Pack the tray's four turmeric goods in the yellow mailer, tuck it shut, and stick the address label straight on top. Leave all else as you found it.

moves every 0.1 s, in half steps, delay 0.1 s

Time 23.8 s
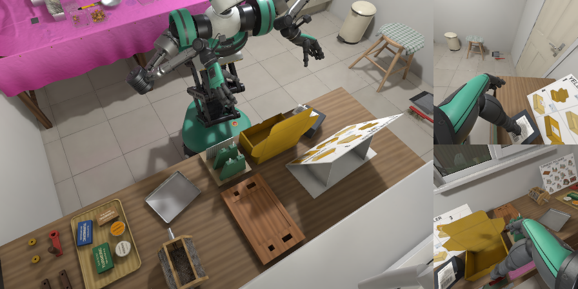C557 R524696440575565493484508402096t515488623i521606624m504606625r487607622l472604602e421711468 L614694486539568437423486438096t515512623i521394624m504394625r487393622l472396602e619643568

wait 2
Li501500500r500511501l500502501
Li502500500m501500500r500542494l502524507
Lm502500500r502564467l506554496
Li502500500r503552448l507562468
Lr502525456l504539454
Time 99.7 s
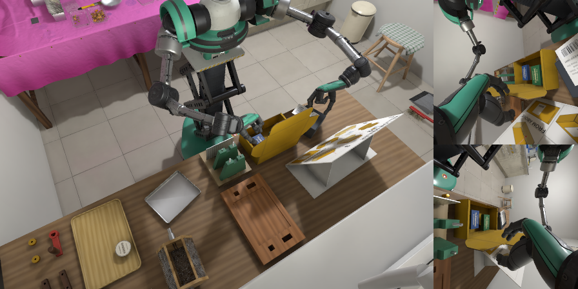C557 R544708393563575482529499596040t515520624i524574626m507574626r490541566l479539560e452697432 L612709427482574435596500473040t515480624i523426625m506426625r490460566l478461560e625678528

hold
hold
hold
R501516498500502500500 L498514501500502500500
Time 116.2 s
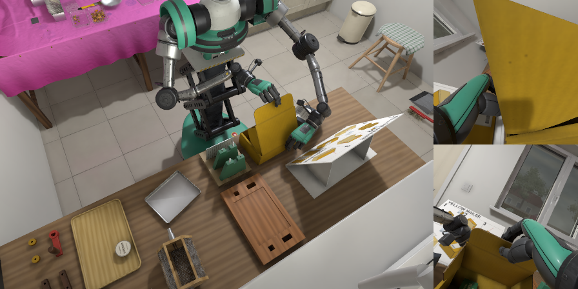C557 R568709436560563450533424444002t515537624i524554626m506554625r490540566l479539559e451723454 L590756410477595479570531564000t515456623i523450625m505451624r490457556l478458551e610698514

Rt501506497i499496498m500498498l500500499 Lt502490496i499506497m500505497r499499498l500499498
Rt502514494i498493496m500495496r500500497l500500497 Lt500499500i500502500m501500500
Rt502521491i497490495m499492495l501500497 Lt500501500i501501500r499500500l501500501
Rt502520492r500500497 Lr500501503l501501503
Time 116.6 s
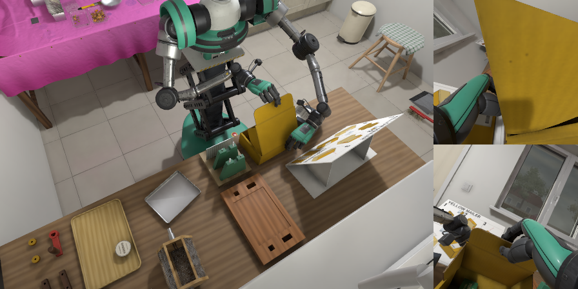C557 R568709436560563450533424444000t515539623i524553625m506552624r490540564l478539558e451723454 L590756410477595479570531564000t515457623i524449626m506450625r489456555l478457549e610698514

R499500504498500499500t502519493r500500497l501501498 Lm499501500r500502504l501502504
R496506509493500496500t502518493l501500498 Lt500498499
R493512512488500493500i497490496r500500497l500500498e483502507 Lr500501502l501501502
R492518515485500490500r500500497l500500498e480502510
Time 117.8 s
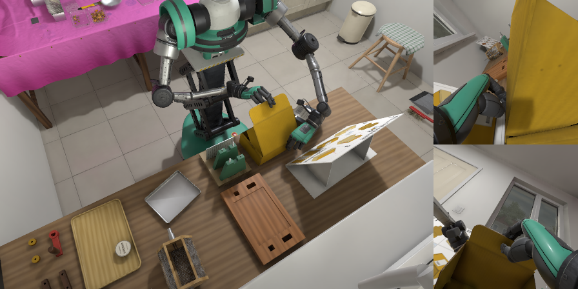C557 R564718441570521432511402481000t516544621i525556626m505556625r490542557l478542551e444725460 L590755410478595479570531565000t514458623i523452625m505451624r490459560l478460555e610697513

R515550479471500485500 Li498507496r500499497
R518550474471500485500 Ll500499498
R518540474473500485500 Lr500499498
R515532479475500486500t502517492i496489495r500501500 Lr500499498l500500498
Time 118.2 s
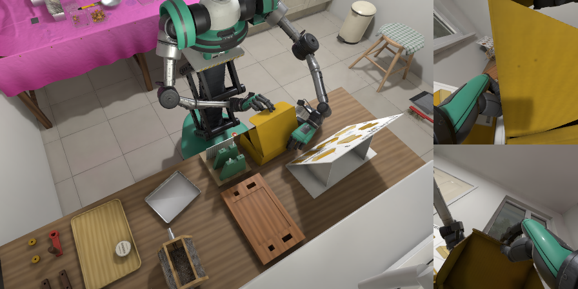C557 R566725439571495430497400504000t515542623i526555626m505558626r490542556l478542551e451726459 L590755410477595479570531565000t514457623i522453624m505452624r490458557l478458552e610697513

R513530480478500489500 Ll500500499
R513528480481500493500
R514522482489500497500
Rt502515494i497485495
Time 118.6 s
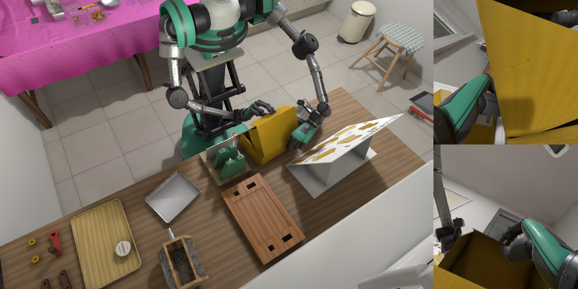C557 R567728437570475433486403522002t515542623i525558626m505561626r490543556l478542551e461727459 L590755410478595479570531565000t514457623i522453624m505452624r490457556l478458551e610697513

R508512490t501508497i498492498m501491497
Rt500499500i500499500m500499500
Ri499500500m500500499
Rt500499500i499500499m499500499
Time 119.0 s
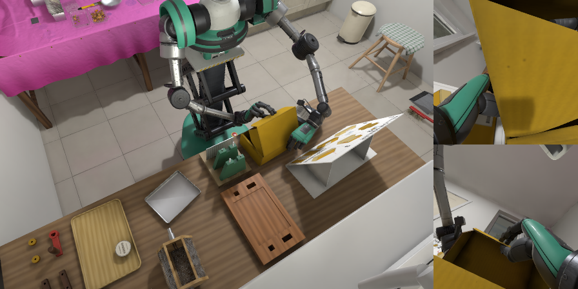C557 R568729436570474433486404523005t515541623i526560627m506563627r490543556l478542551e463727459 L590755410478595479570531565000t514457623i522453624m505452624r490457556l478458551e610697513

Rt500498500i499500499m500500499
Rt500498500i499500499
Rt500490501i500508499m500505499r500499502l500498502
Rt500484501i499514498m501511498r500498506l501498503
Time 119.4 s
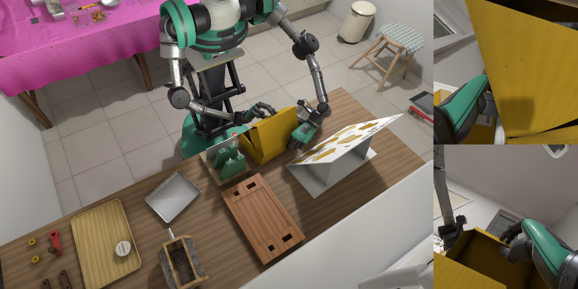C557 R568730436570476433487403522011t515539623i525563627m505566627r490543556l478542551e463727459 L590755410477595479570531565000t514457623i522453624m505452624r490457556l478458551e610697513

Rt500479501i498517497m501517498r500499505l501498506
Rt500481500i498518496m501518497
R501500498500500500500t500487500i498514497m501514498r500500502l500499503
Ri500503500m500502500r500500503l500500502
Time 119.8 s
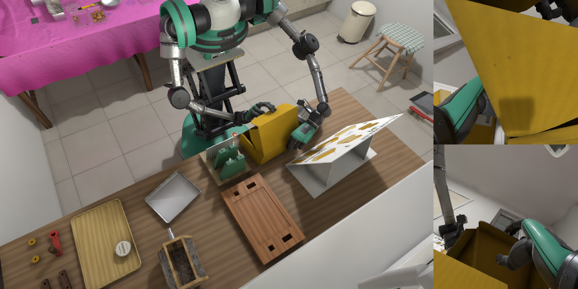C557 R568730435570476433488403521054t515517624i523585623m506586624r490541562l479539557e463727459 L590755410477595479570531565000t514457623i522453624m505452624r490457556l478458551e610697514

Ri500496502m500495501l500500502
Ri501492503m500491502r500500502
R497496503505500503500i501493502m500492501r500500502
R494488508512500507500i501493501m500492501r500499502
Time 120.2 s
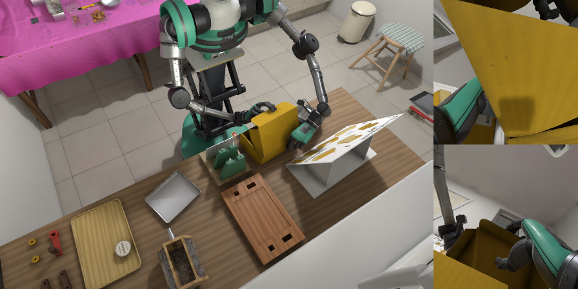C557 R568730436570476433487403521058t515512624i523586625m506586625r490541565l478539559e463727459 L590755410477595479570531565000t514457623i522453624m505452624r490457556l478458551e610697514

R491480513520500513500i500494500
R488472518525502516500m500495500
R486468525530502517500i500497500
R483466530531504516500m500498499
